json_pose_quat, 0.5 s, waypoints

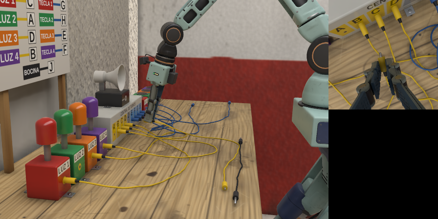R 559 -85 903, 24 -6 -97, -23 -97 0, 12. Base. Camera 348 1149 1205, 13 -97 -22, -99 -14 1
{"arm": {"position": [0.559, -0.085, 0.903], "rotation": [0.014, 0.985, -0.116, 0.126], "gripper": 0.012}, "base": [0.000, 0.000, 0.000]}

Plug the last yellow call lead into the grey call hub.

{"arm": {"position": [0.619, -0.037, 0.867], "rotation": [-0.003, 0.991, -0.032, 0.128], "gripper": 0.000}}
